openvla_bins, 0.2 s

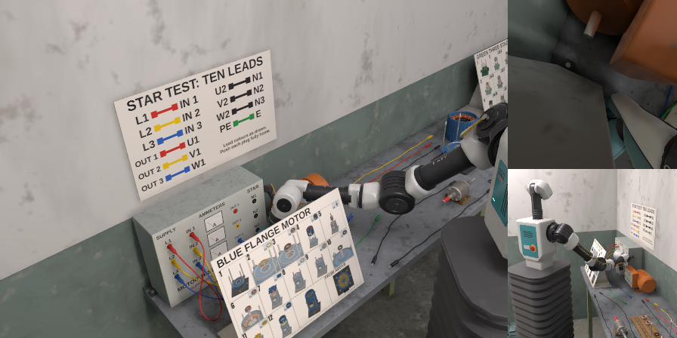R -7 261 1433, -76 64 6, 49 52 70, 0, tips 18 36 106, 19 55 108, 7 45 63, -10 43 55, -22 42 50. Base. Camera 1004, -9 -85 -52

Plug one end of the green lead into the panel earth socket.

126 126 130 128 128 128 0 128 127 128 128 129 128 128 128 128 128 128 128 128 128 128 128 128 128
